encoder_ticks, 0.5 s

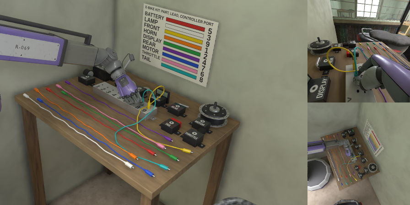R joints -10 71 135 -49 -73 149, 698 -44 53, 52 -17 -84, -37 -93 -4, 0, tips 17 43 122, 16 63 122, 7 33 71, -8 29 64, -17 31 56. Torso joints 697. Base. Camera -42 -892 663, 61 63 -48, 75 -66 9
1938,2855,135,1493,1219,3746,0,17,43,122,16,63,122,7,33,71,-8,29,64,-17,31,56,697,0,0,2048

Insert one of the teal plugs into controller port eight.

1943,2858,133,1497,1222,3739,0,17,42,122,16,64,122,7,32,71,-8,30,64,-16,31,56,697,0,0,2048
